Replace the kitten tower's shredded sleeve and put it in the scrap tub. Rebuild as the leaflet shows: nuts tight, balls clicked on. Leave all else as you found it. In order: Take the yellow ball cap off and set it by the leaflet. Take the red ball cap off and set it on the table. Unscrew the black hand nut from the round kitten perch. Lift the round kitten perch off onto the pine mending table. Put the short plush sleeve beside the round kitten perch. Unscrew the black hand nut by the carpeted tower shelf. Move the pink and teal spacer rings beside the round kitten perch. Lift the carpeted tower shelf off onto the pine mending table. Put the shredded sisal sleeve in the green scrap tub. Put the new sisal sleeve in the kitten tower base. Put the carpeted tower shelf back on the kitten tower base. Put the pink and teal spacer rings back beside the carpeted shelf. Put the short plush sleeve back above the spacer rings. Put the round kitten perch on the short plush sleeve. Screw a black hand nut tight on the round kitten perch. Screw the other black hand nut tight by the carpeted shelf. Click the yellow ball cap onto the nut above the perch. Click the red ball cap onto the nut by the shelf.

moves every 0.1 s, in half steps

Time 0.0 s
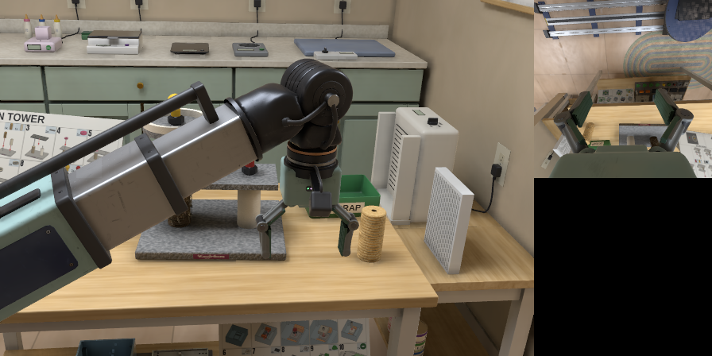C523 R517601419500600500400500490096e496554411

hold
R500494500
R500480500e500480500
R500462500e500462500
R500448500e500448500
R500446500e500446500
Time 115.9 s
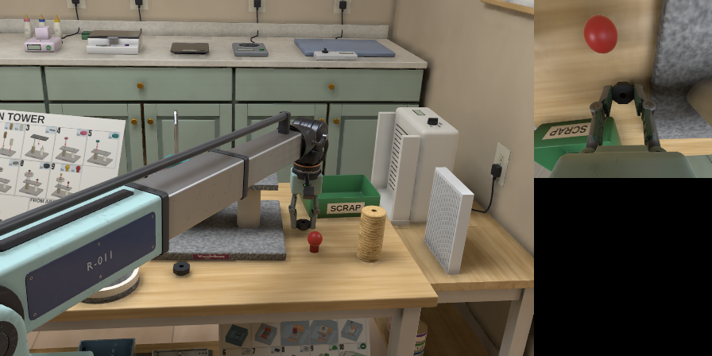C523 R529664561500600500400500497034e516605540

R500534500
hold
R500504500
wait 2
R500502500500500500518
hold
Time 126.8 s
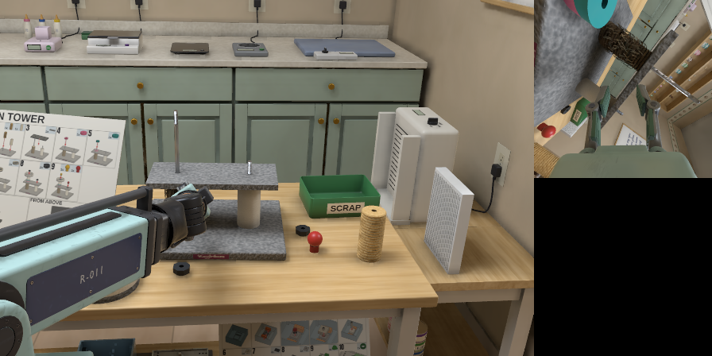C523 R466636533495527596448417521044e458613456

R541492520538520583500
R543492519537514581500
R540492518536508575500
R530494512525504551500
hold
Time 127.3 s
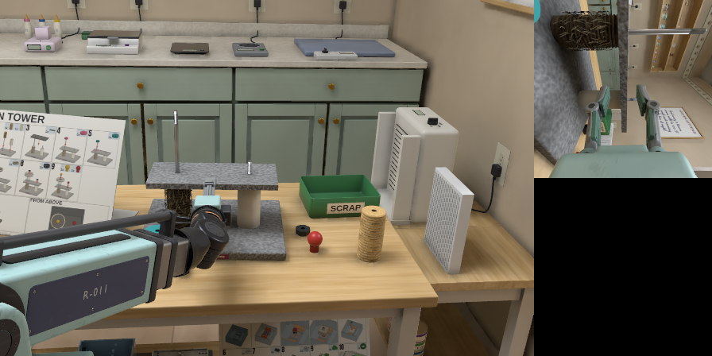C523 R474634536496501600499400501044e466626458

R504498501
hold
hold
R499500517
R497500534
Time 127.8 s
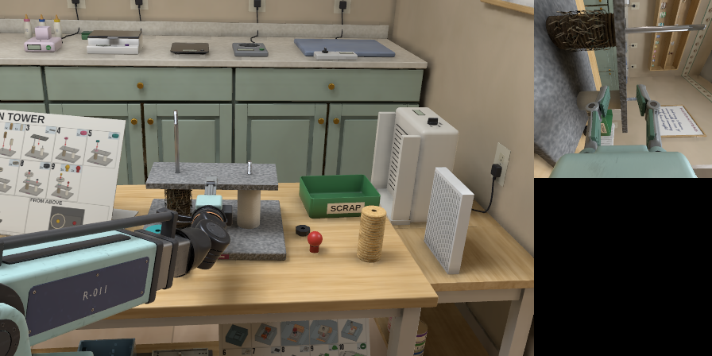C523 R475634538496500600500400500044e466626459

R497500549
R497500549
R498500544
R498500538
R499500525
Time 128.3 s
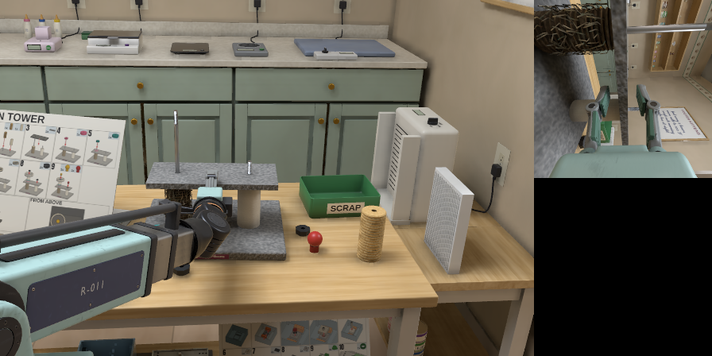C523 R474634548496500600500400500044e466627468

hold
hold
R500500500500500500460
R500500500500500500460
R500500500500500500460
hold
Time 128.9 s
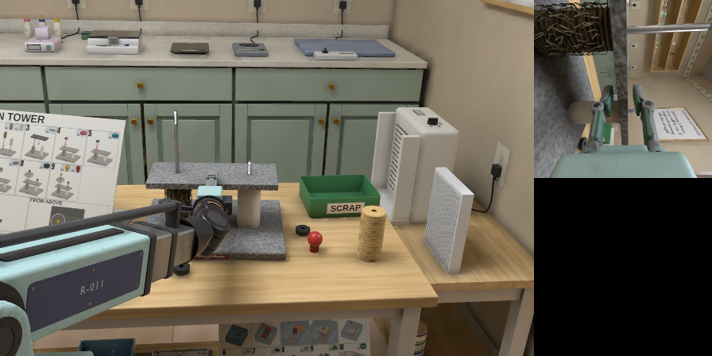C523 R474634548496500600500400500021e466627470

R500500500500500500468
hold
hold
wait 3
R500476500
R500450500
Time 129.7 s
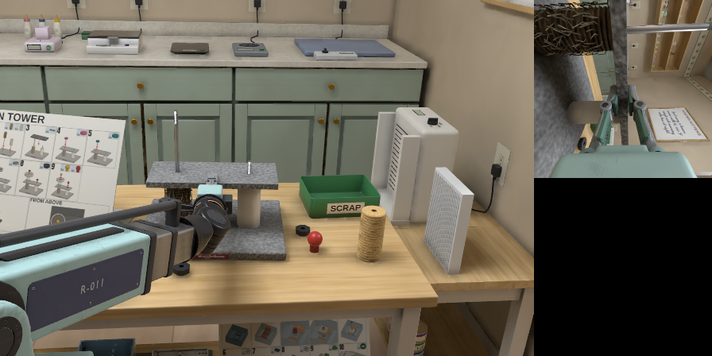C523 R474632549496501600500400501014e466626470

R499416498
R499394498
R499382498
R500378500
R500378500504500501500
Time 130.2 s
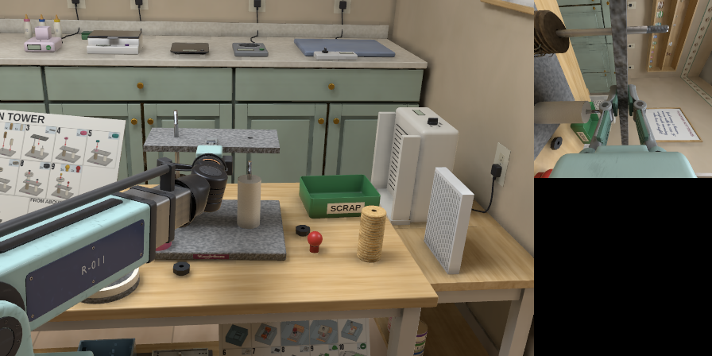C523 R474609548496502600500400502014e466608469

R500380500
R501380498
R504384493
R518400474
R534426449
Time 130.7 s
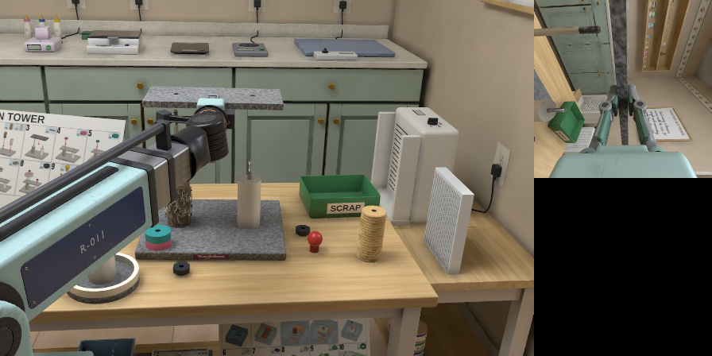C523 R476584546496501600500400501014e467587468

R553464423
R565498405
R566534403502498499500
R563560406
R556580418
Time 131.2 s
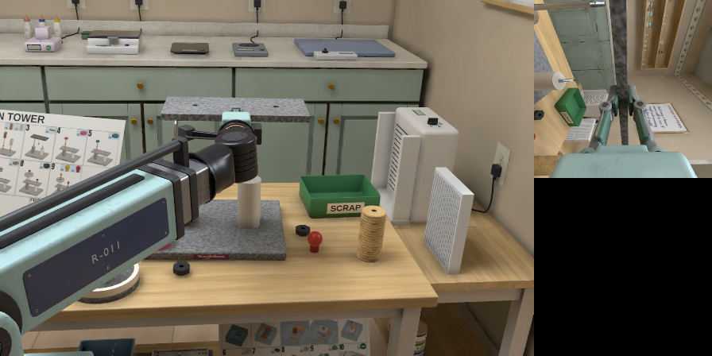C523 R489588526494500600500400500014e477588451

R550594428500498500500
R544602434
R542606436500498500500
R540608437
R543608438500498500500
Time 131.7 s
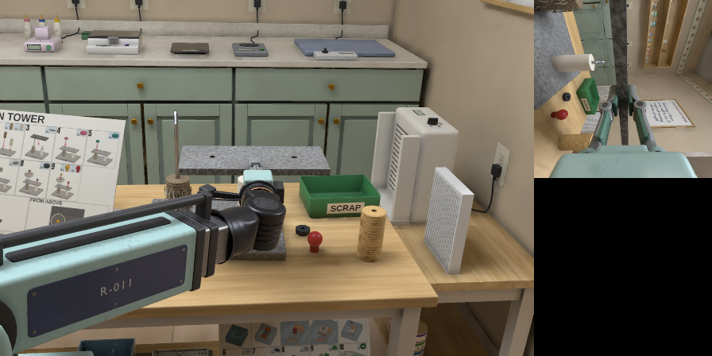C523 R499612511493500600500400500014e485606437

R543606438
R543606438500498500500
R541606439500498500500
R541606439
R543606438500498500500
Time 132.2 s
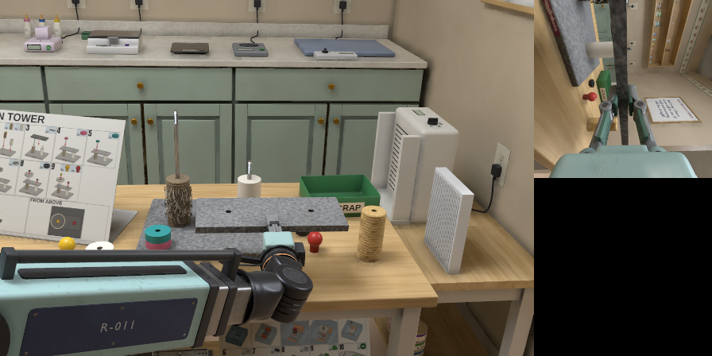C523 R509635497491500600500400500014e494625427

R543606438500498500500
R541608439
R538608444500498500500
R531606456
R522600469
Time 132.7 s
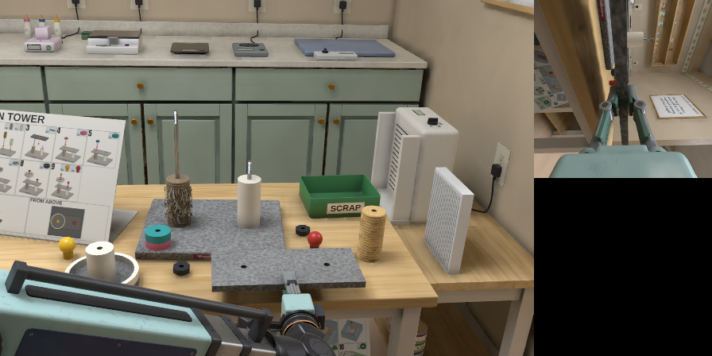C523 R517659484490500599500400500014e503646417

R510584485
R504564493
R500536500
R500516500
hold
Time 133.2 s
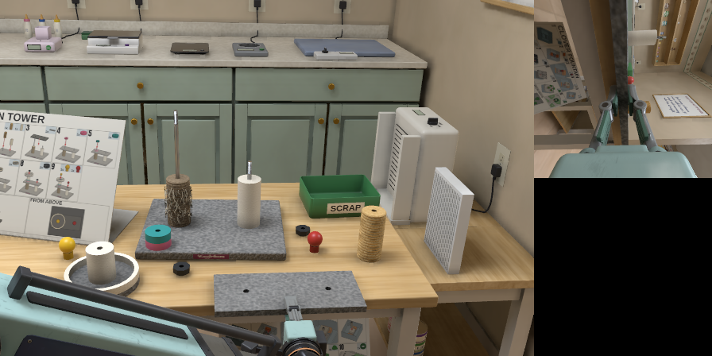C523 R518670483490500599500400500014e505657416

hold
R500500500500500500530
hold
hold
hold
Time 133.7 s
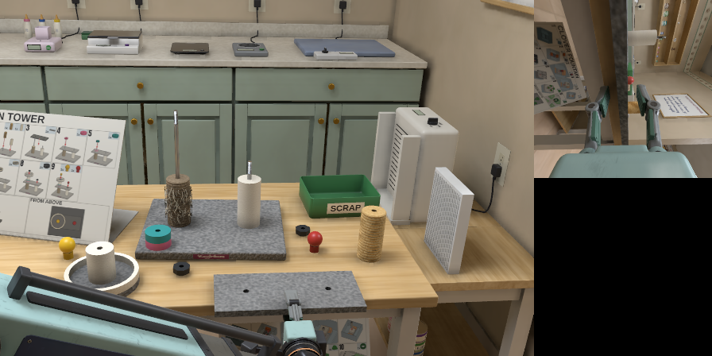C523 R518670483490500599500400500044e505657416

R501500496
R502500479
R504498453500500500538
R507490429
R508474419499498496500
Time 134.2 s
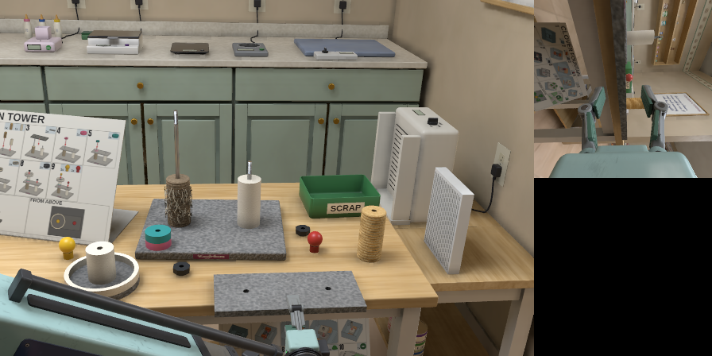C523 R519669474490500599500400500071e506656410

R507442436496498487500
R500410465492496473500
R483396505492494463500
R465400537490492455500
R446426567491490453500
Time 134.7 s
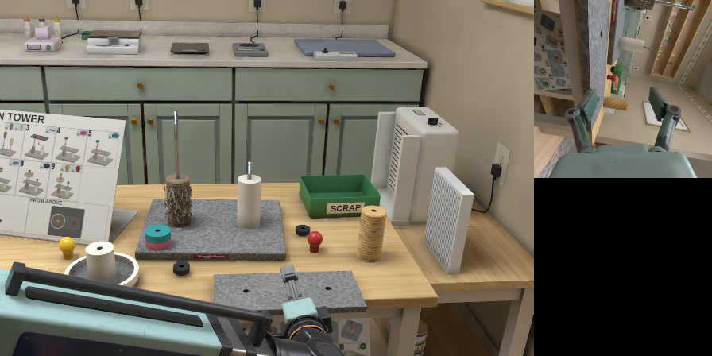C523 R516650472487509599476403506082e504637405

R432450585490488449500
R425472596490486449500
R422482601491486446500
R420486601491484444500
R420488601490480443500
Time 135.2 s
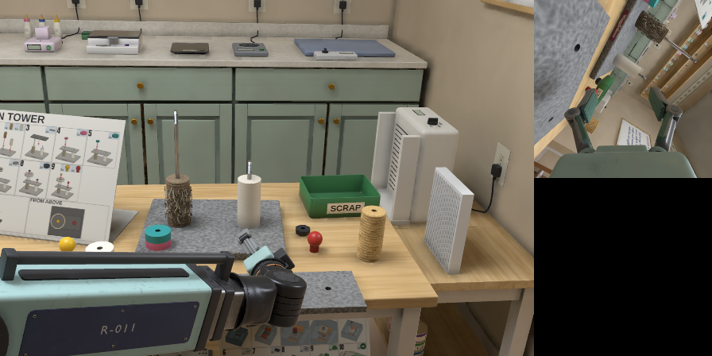C523 R499644493482524596438422508082e492624422

R420486601490478443500
R422486601493476444500
R420486601493476446500
R420486601493474446500
R420486601494472448500
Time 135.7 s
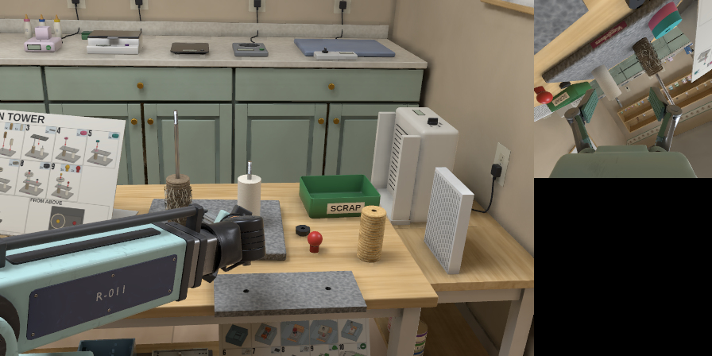C523 R481641516478538590411455497082e480615443

R420486601494472448500
R420486601495472452500
R420486601495472454500
R424486598495474460500
R429486595496476464500
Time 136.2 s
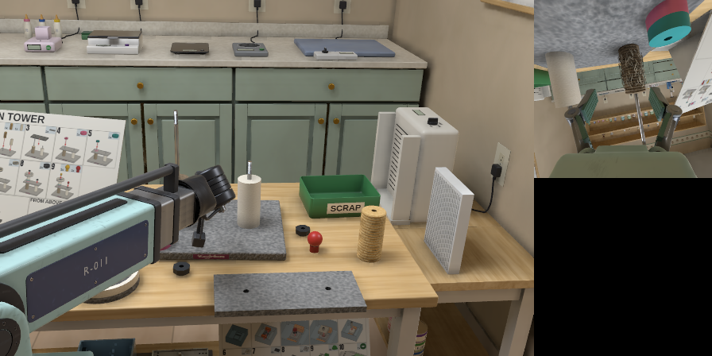C523 R464638538476551583403489479082e468607466

R441490577496480472500
R455492556499486482500
R475496530499492490500
hold
hold
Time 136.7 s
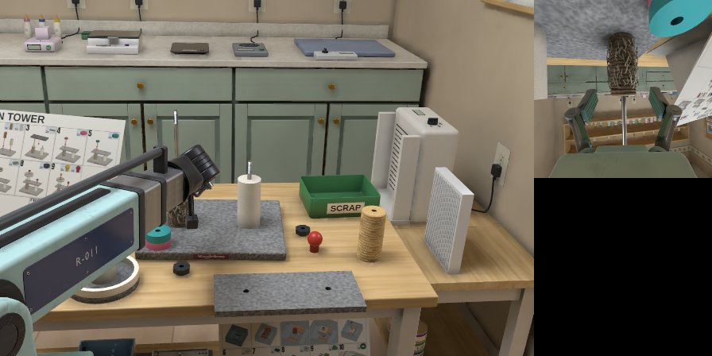C523 R456636547475555580404500470082e461603479

hold
R493510521509500504500
R487520541519500507500
R483530559521500507500
R484530561518500505500
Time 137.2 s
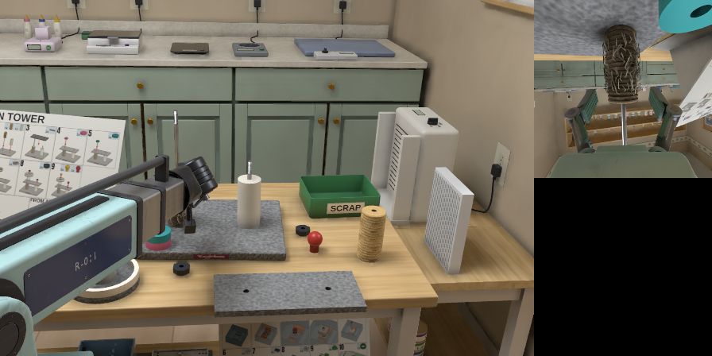C523 R454640555474546585404500470082e461609482

R484526554511500503500
R485522544
R491514527
hold
hold
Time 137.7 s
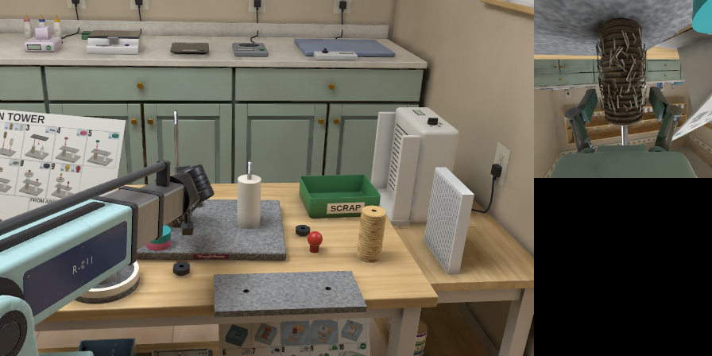C523 R452643562473542586404500470082e460615490

R499500498500500500460
R499500498500500500460
R500500500500500500460
R500500500500500500460
R500500500500500500460
R500500500500500500490
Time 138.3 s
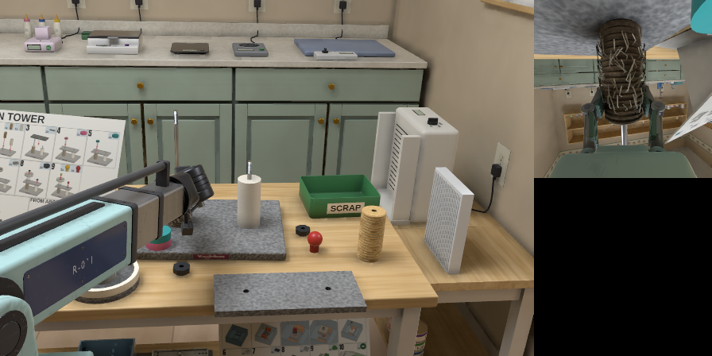C523 R452643562473542587404500471053e459615489

R500500500500500500490
R500500500500500500490
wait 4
R500474500
R500446500
R500412500
R500392500
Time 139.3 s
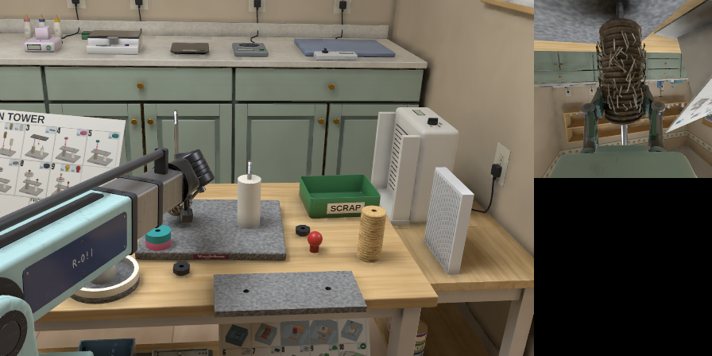C523 R452633562473543586404500471053e459608489

R500380500
R500376500
R500376500
R500376500
R500376500
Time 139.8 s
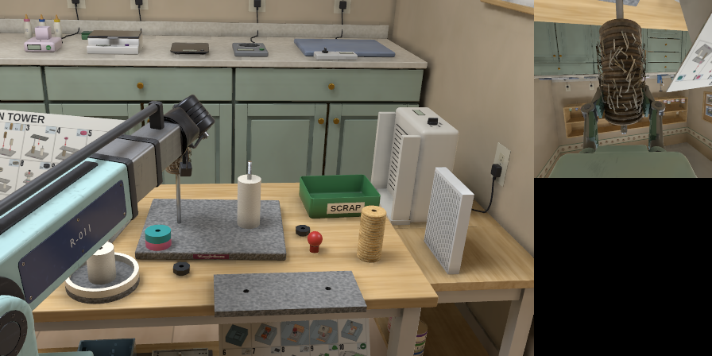C523 R452606562473543586404500471053e459586489

R500376500
R500378500
R500378500
R500378500
R501376502
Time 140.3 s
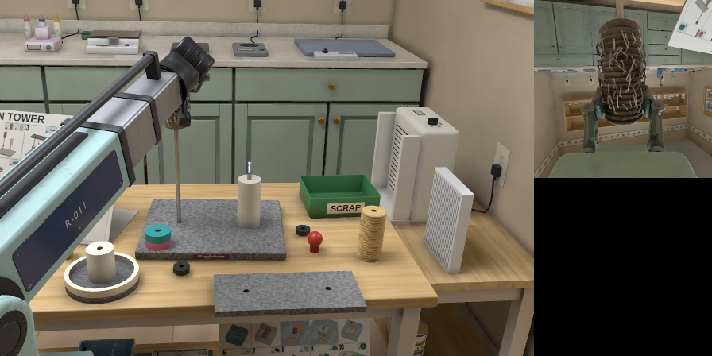C523 R452578562473543586404500471053e460562490

R501378502
R505388505
R524422510498494499500
R545464521491490496500
R571516530481480493500
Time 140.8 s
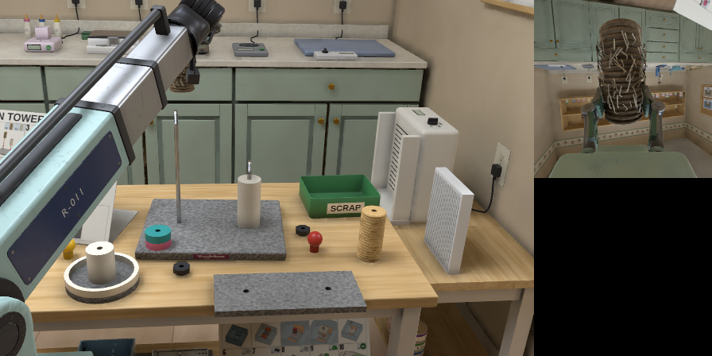C523 R457560564471546584406500467053e464544493

R585552538472472489500
R597576541465466485500
R599584541461462480500
R599584541460458476500
R600586538459456472500
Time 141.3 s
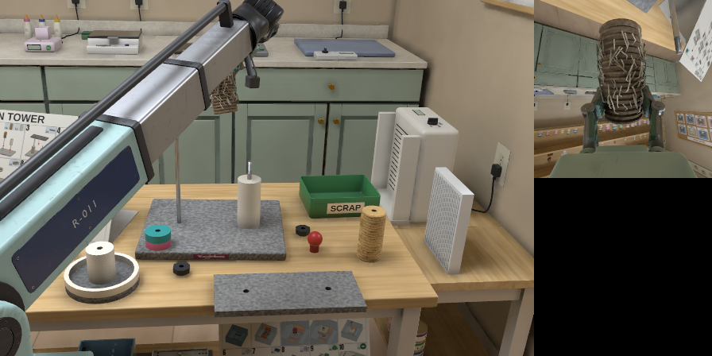C523 R478577573459571558419500442053e489544516

R600586538460456468500
R600588538461454465500
R598588537464454460500
R598590539467452457500
R596592538471452454500
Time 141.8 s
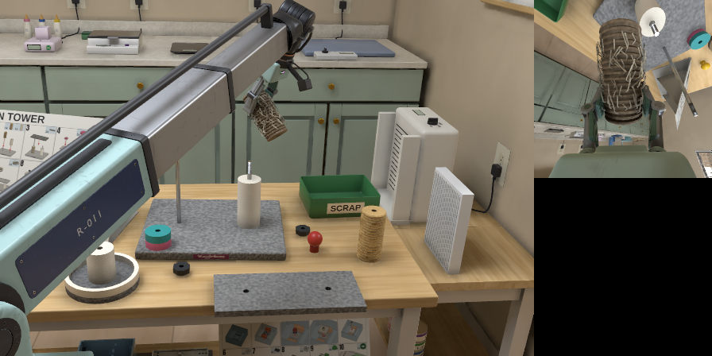C523 R501597582469593521445500417053e507549545

R596592538473452454500
R596594538476454451500
R596592538480454450500
R594594538485454448500
R592594539490454449500
